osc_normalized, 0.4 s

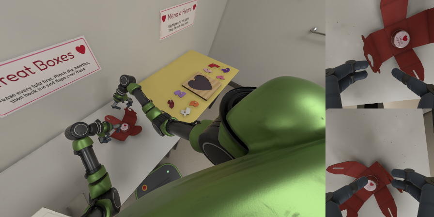R 649 -25 897, 0 9 -100, 2 -100 -9, 45, tips 0 -32 130, 12 31 131, -12 30 130. L 472 104 897, 2 -9 -100, 20 -98 10, 46, tips 0 32 130, 12 -30 131, -12 -31 131. Base. Camera 96 -36 1570, 49 -29 -82, -51 -86 0

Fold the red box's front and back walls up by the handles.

[0.212, -0.212, -0.104, 0.306, 0.003, 0.002, 0.27, 0.000, 0.000, 0.000, 0.000, 0.000, 0.000, 0.000, 0.007, -0.002, -0.176, 0.255, -0.105, -0.288, -0.056, 0.000, 0.26, 0.000, 0.000, 0.000, 0.000, -0.006, -0.001, 0.000, 0.000, 0.000, 0.000, 0.000, 0.000]
